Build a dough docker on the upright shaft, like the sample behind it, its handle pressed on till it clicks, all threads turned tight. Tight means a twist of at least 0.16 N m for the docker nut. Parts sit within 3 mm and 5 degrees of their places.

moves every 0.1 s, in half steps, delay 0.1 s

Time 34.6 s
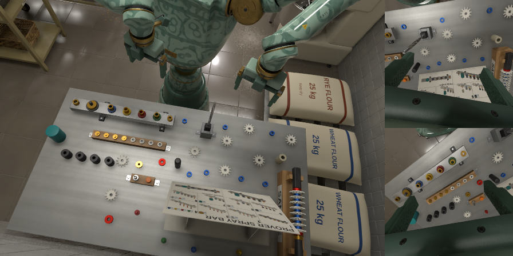C565 R475660378500600500588500452110e414596417 L561660356500600501587500451110e610574398

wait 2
L498500495498502501500
L496500486493506503500
L493498475489508505500e505506498
L489498465483510506500e503506497
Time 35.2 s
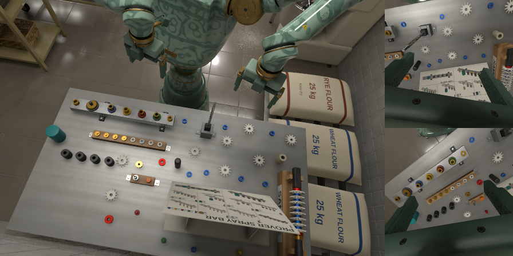C565 R475660378500600500588500452110e414596417 L560660354498600497586500449110e611575398

L485496456479516507500e506510495
L481492447474520510500e511516495
L477488438470522511500e515518493
R501498502 L472484433464526512500e514520492
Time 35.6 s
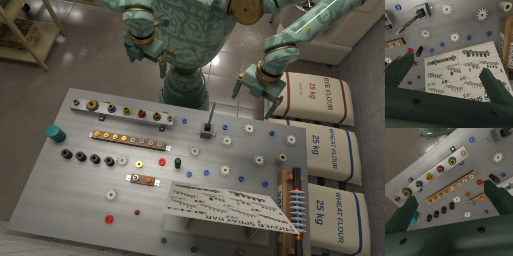C565 R475660378500600500588500452110e414596417 L557659345492598484580496440110e612577397

L466476428459530512500e516522491
L459466424455534511500e516526491
L454458422451538513500e517530490
L451448424447540513500e518532487
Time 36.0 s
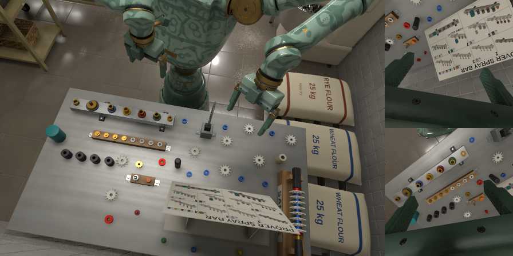C565 R475660378500600500588500452110e414596417 L549654327476587457563481425110e615582394

L445438430441544511500e518534487
L440428439437546511500e516538486
L439422451433550508500e518542486
L436416465431552507500e517544484
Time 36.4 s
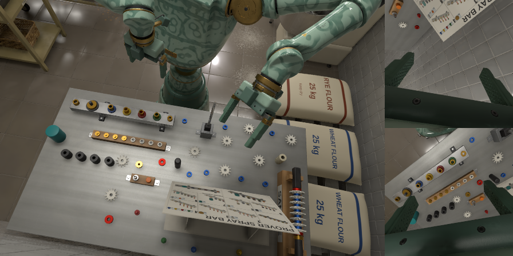C565 R475660378500600500588500452110e414596417 L537640313451561437539451422110e618589391

L436412480427552504500e514546483
L437414497424552501500e513550481
L440418513421554500500e513554479
L446428531420554498500
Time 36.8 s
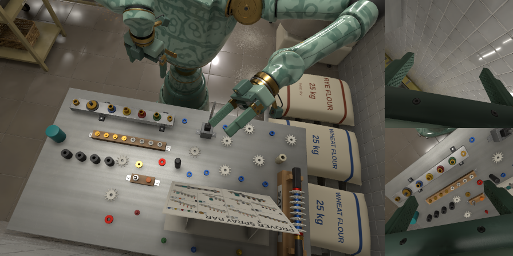C565 R475659378500600500588500452110e414596417 L523622309425525439513415449110e621598387

L451442546421552494500
L455458557420550492500e502554475
L462474563421550489500e502558475
L471494568422548487500
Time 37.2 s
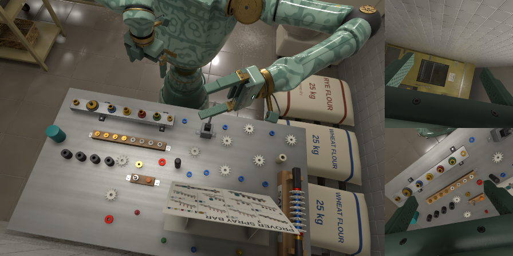C565 R475659378500600500588500452110e414596417 L513611320406500465498400503110e622608383

L478514569423546484500
L484528566425546483500
L489544560430544481500e491552475
L498558549434540479500
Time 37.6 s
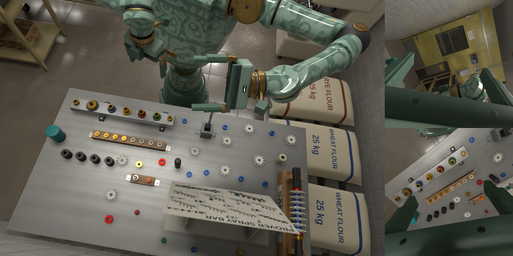C565 R475660378500600500588500452110e414596417 L508615334400502499498419558110e622618378

L503566540437538478500
L508572532441534476500
L512574521446532476500
L516574512452530475500
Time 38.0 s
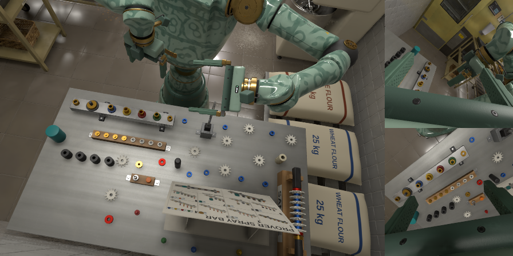C565 R475660378500600500588500452110e414596417 L509630341405523520508453588110e619629374

L518574505456526476500
L519568498461522476500
L519562494465520476500e482526484
L517558490470518476500e483530486
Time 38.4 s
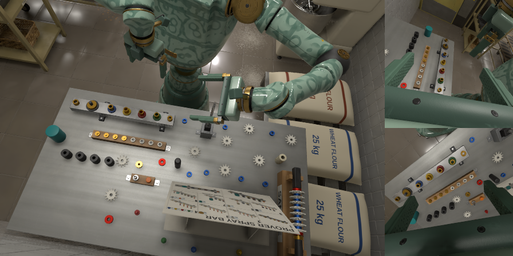C565 R475660378500600500588500452110e414596417 L513645342415546527520480596110e616635371

L518552487475516478500e484528488
L517544488478512481500e487520490
L515536489482510484500e490516493
L515530489485508485500e490514493
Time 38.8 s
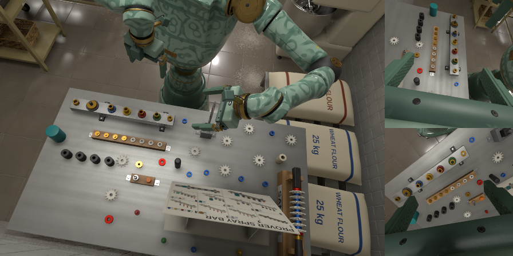C565 R475660378500600500588500452110e414596417 L517656339426562526529495596110e613640368

L511524491488506488500e490512493
L508516494491504491500e494508496
L505510496495504494500
L504506498
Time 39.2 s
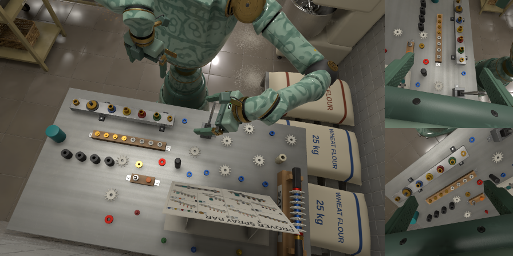C565 R475659378500600500588500452110e414596417 L519661337432570523533500595110e611643367

L502502499499500498500
hold
hold
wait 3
R499500498
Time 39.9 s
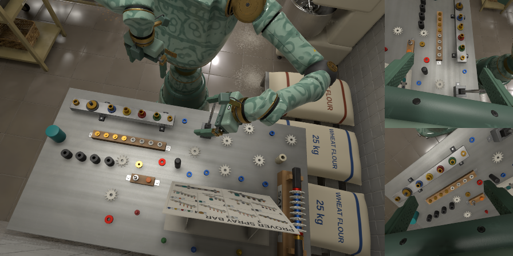C565 R475660378500600500588500452110e414596417 L520661336433571523533500594110e611643367

R496500491497500497500
R493500479491498495500
R488500468487498495500e485506507
R484500459483496492500e482508508
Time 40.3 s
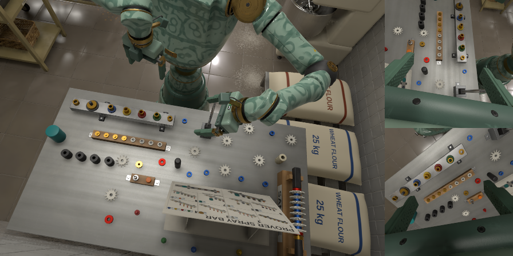C565 R474660377501600498588498452110e412597417 L520661336433571523533500594110e611643367

R477498449479496492500e474512511
R469496440474494492500e473514512
R460496430470494492500e464518518
R451492424464492494500e464522518
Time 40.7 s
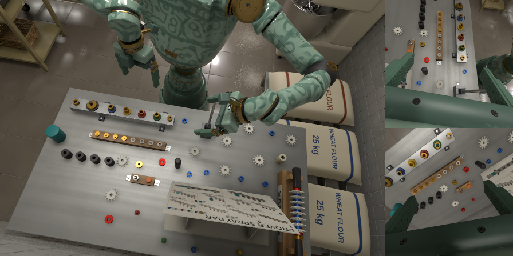C565 R469659365508598482589485456110e408600419 L520661336433571523533500594110e611643367

R439490418459490496500e460526522
R429484414456488500500e456526528
R413480414452488506500e455530531
R399478416448486512500e456532533
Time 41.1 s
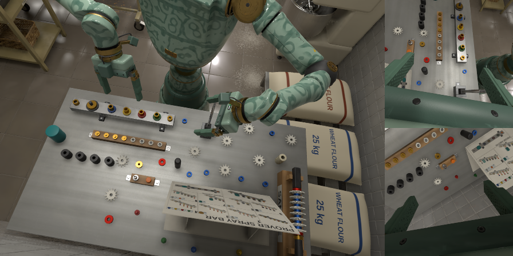C565 R457657347514589457591471470110e399605423 L520661336433571523533500594110e611643367

R388476421445484520500e453534541
R376472433444482527500e452538544
R366472446446482537500e452538550 Le501500502
R360472462448482545500e457536552
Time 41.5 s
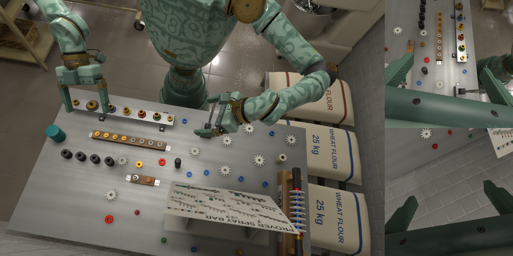C565 R433652329510568427597476492110e390612431 L520661336433571523533500594110e611643366

R361476479450480555500
R371476492453476567500
R393472502455470581500
R428464506458466593500
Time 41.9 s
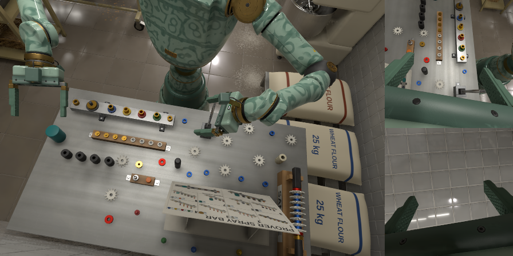C565 R404647323502539408598517510110e381620443 L520661336433571523533500594110e611644366

R463458506461464603500
R487452506459464610500
R498452510460466612500
R498454516460468607500
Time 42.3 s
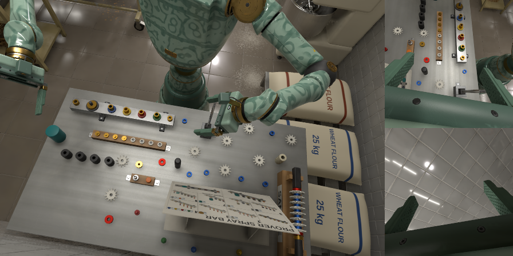C565 R394638324509513401554583515110e377626450 L520661336433571523533500594110e611643366

R494458525463468600500
R486470533469470593500
R480484538476472588500
R473502543482476582500
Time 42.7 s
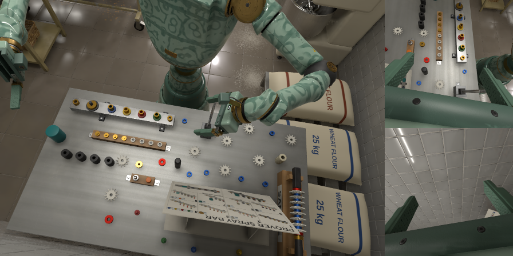C565 R392630329528500404479598494110e376632455 L520661336433571523533500594110e611643366

R466518546489476579500e495508522
R458534547497478576500e496510520
R450544549503480571500e497508517
R444550551507482565500e497508517
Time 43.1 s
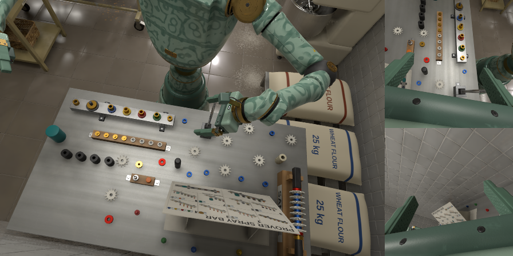C565 R385633339541512410430568477110e375633460 L520661337433571523533500594110e611643366

R441554555511484559500e496504521
R438556556514486555500e497506517
R436552557518488549500e498504516
R438550556519490542500e498502514
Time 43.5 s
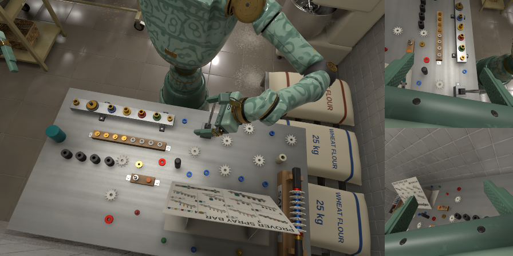C565 R372645350540537416409531471110e374635464 L520661336433571523533500594110e611643366

R442544557520492535500e498502514
R447540554519492529500e499502512
R454532549517494523500e498498510 L501498502
R460526544515496519500e498502505
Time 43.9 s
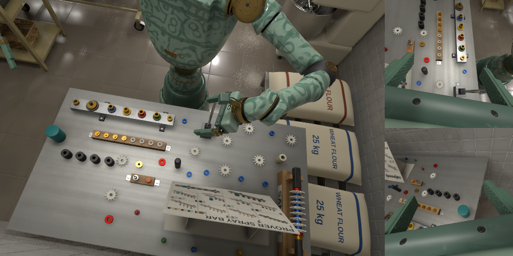C565 R359655362532558425406509467110e373636468 L520661336433571523533500594110e611643366

R467520539514496516500e499504503
R474516531512496512500
R481512522508498508500
R490506513504500505500
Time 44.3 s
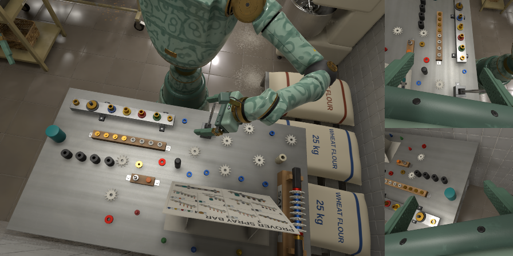C565 R351660371526569432406501465110e373636469 L520661337433571523533500594110e611643367

R496502506
hold
hold
hold
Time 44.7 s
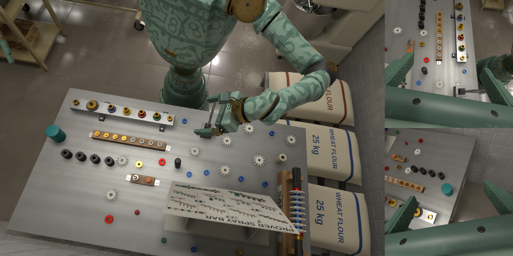C565 R349661372525570433406500465110e373635470 L520661337433571523533500594110e611643367

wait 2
Re498510496 L500498500e498508496
R501498502e498514496 Le498514495
Re497514497 L501498502e498516495
R500494500e497512497 L501496502e499516492
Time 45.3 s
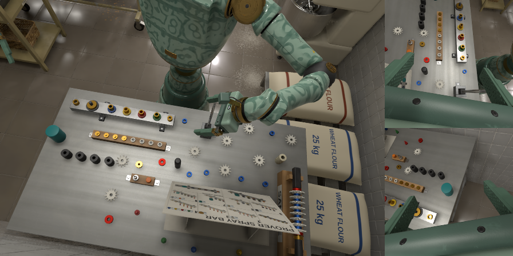C565 R350662372525571434406500465110e373637470 L520661337433571523533500594110e610645366

Re494518496 Le496522491
Re494520496 Le495524489
Re494520496 Le494526487
Re495522494 Le492530486
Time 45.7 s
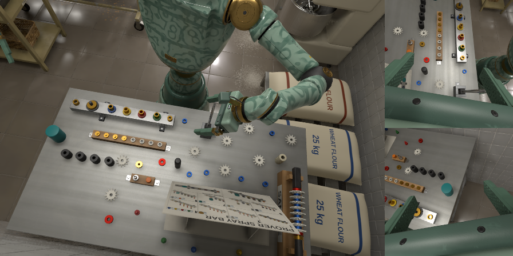C565 R349661372525571434406500465110e372641469 L520661337433571523533500594110e610649364

Re495522494 L501496502e492530486
Re494522492 Le492528486
Re494522492 Le491528484
Re494522492 Le491530484
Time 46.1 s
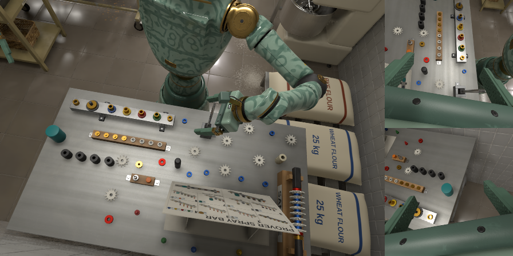C565 R350661372525571434406500465110e371646468 L520661337433571523533500594110e608655362

R500498500e494522492 Le488530483
Re494522492 Le488530483
Re493522490 Le487530482
Re493524490 Le487532480
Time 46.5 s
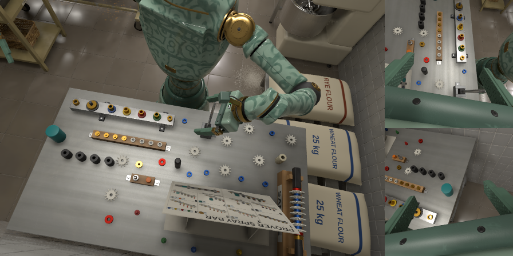C565 R349661372525571434406500465110e369651467 L520661337433571523533500594110e606662358

Re494526487 Le484534479
Re495522489 Le485530481
Re495518489 Le487526482
Re495522489 L499500503e485528481
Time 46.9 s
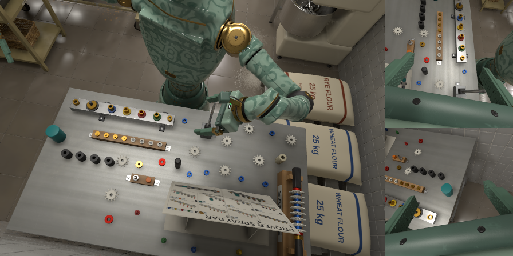C565 R349661372525571434406500465110e368656464 L520661336433571523533500595110e603669354

R500502500e495520489 Le485526481
Re495518489 L500500500e487524482
Re495516489 Le488520483
Re497512493 Le490516487
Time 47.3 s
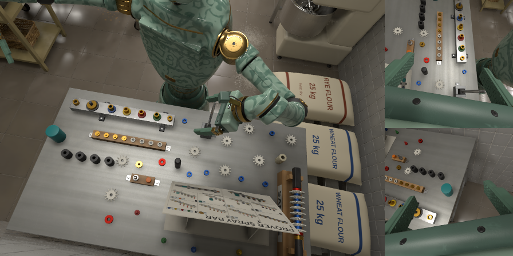C565 R349661372525571434406500465110e367660462 L520661337433571523533500595110e600674350

L501500502501502502500
R500502500
L501500502500500500500
hold
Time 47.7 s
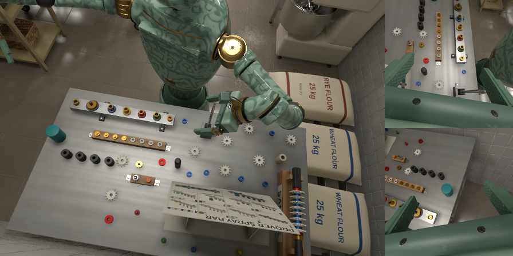C565 R349661372525571434406500465110e367662461 L520661337433570524533500594110e599676348

hold
R501500502
hold
B500500502
L500500500 B499500509
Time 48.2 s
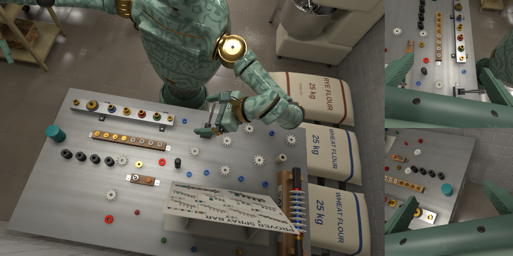C565 R349661372525571434406500465110e367662461 L520661337433571523533500594110e598676348

B497500520
B495500532
B494499542
B493499552
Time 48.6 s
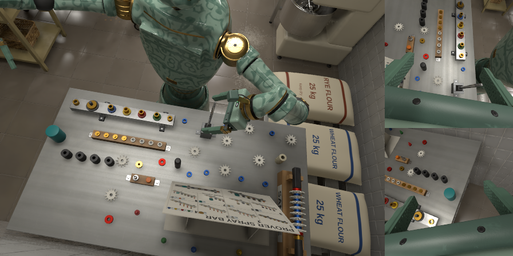C565 R355661364529571435409500459110e367662454 L527661338432571520528500596110e605676354

B492499560
B491499567
R503498501 B490499572
B489499576
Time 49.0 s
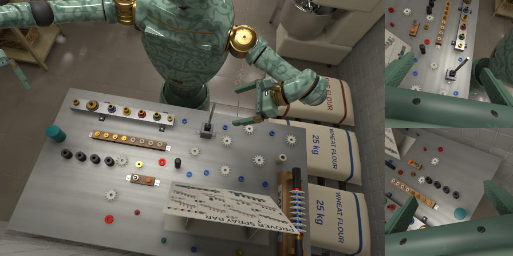C565 R375661342540571441417500444110e371662433 L549661347430571507510500599110e623676376

B489499578
B489499579
B490499577
B490499574
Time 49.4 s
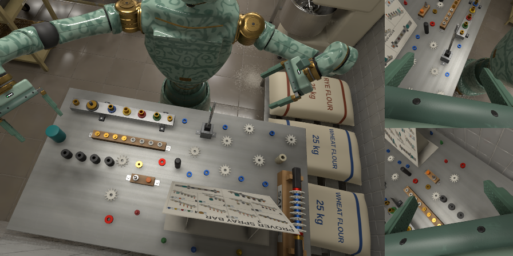C565 R408661319552571452432500426110e383662406 L576661364430571491487500599110e641676410

B490499569
B491499562
B493499554
B494499545
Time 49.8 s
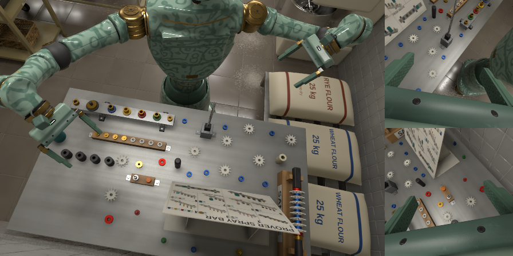C565 R441661305561571464449500414110e398662385 L595661384433571476467500594110e649676442

B495500535
B497500523
B498500512
hold
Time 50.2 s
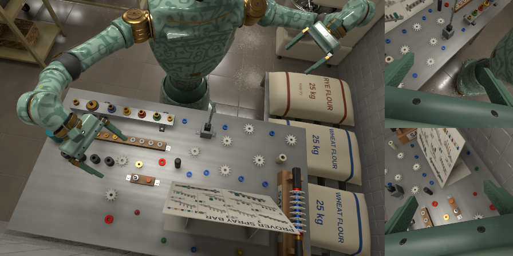C565 R459661301564571471459500409110e407662375 L604661396436571469457500590110e651676460

hold
hold
hold
R495516494500506500460 L496516495500500500460
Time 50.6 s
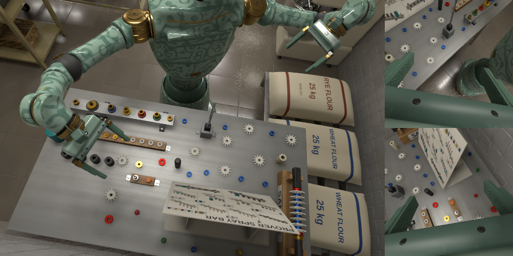C565 R460661300565571471460500409110e408662375 L604661397437571469456500590110e651676461

R488536483500514500460 L490534487
R482560469500524500460 L483558477500498500500
R475576459500532500469 L477578469
R473586455500536500500 L476588465500498500500
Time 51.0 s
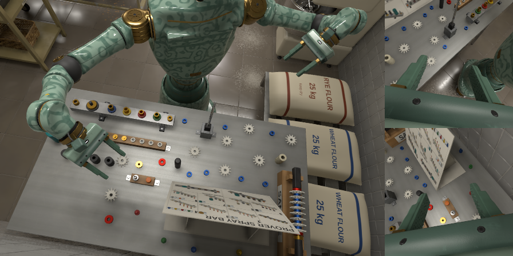C565 R457671295560571463448500415055e406666376 L601671393437571469455500589070e651679462

R471588454500536500500 L476590465500496500500
R471590454498536501500 L476590465
R472590456498536501500 L476590465
R470590457498536501500 L476592465500496500500
